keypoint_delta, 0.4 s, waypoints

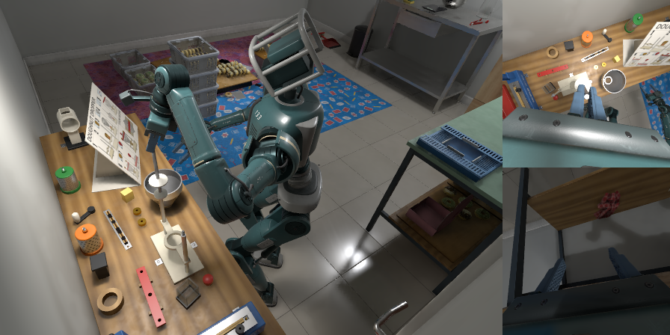R -290 1108 1238, -66 66 -36, 48 0 -88, 80. L -217 549 650, -34 94 0, -2 -1 100, 9. Base. Camera 1790, 6 68 73, 100 -8 0

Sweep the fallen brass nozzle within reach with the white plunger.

R500501500 L518473552511500516499501535 B500500500
